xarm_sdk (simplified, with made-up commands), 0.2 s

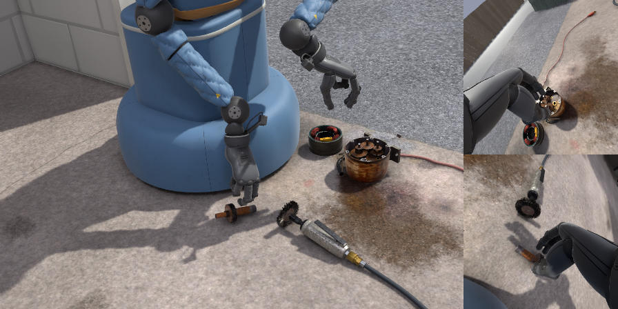R 312 -240 81, -36 -3 -93, 83 -47 -31, 31, tips 17 23 123, 26 70 125, 6 71 125, -13 40 66. L 471 -7 272, 0 0 -100, -67 -74 0, 30, tips 17 -24 124, 26 -70 124, 6 -70 124, -13 -40 67. Camera 1088 -1132 971, -56 63 -55, 79 61 -10
right.set_servo_cartesian([311.6, -239.8, 81.5, -161.8, 11.3, 63.9])
right.set_gripper_position(271)
right.move_thumb(16.6, 23.3, 123.3)
right.move_index(25.6, 70.1, 124.7)
right.move_middle(5.6, 70.7, 124.5)
right.move_ring(-13.1, 40.1, 66.5)
left.set_servo_cartesian([471.2, -7.1, 272.1, 180.0, 0.0, -42.2])
left.set_gripper_position(264)
left.move_thumb(17.0, -23.7, 123.6)
left.move_index(25.6, -70.1, 124.4)
left.move_middle(5.6, -70.0, 124.2)
left.move_ring(-13.1, -40.3, 67.0)

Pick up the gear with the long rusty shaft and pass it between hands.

right.set_servo_cartesian([311.8, -239.8, 64.7, -161.7, 11.2, 63.9])
right.set_gripper_position(238)
right.move_thumb(17.1, 27.8, 122.8)
right.move_index(25.6, 68.1, 124.2)
right.move_middle(5.6, 68.7, 124.0)
right.move_ring(-13.2, 40.2, 65.7)
left.set_servo_cartesian([471.2, -7.3, 272.1, 180.0, 0.0, -42.3])
left.set_gripper_position(265)
left.move_thumb(16.6, -23.6, 123.6)
left.move_index(25.5, -70.3, 124.4)
left.move_middle(5.6, -69.6, 123.9)
left.move_ring(-13.1, -40.3, 67.2)
